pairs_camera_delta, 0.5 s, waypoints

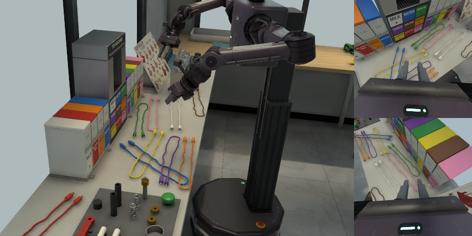R -80 -336 2047, -42 89 -18, -82 -29 49, 24. L -23 -72 1510, -51 45 73, 70 -28 66, 24. Base. Camera 1620, 5 -90 -44

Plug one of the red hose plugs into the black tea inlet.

R: position x=+0 y=+0 z=+1 rotation rx=-0.1 ry=+0.0 rz=+0.0 | L: position x=+0 y=-1 z=+0 | base forward=-7 left=+29 turn_left=-1.9
